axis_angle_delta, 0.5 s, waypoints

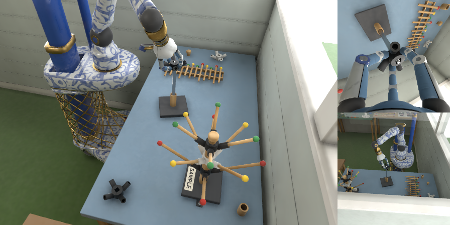R 430 -237 268, 26 37 -89, 52 73 45, 35, tips 0 -21 147, 25 11 154, -26 11 153. Base. Camera 469 -1070 819, -4 70 -71, 100 7 1

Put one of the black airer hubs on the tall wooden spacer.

position: 0.0 0.0 -9.6; rotation: -0.75 0.29 -0.60 0.1; gripper: 2.0; index: -1.4 -0.2 -0.3; middle: 1.4 -0.3 -0.3
base: 0.0 0.0 0.0
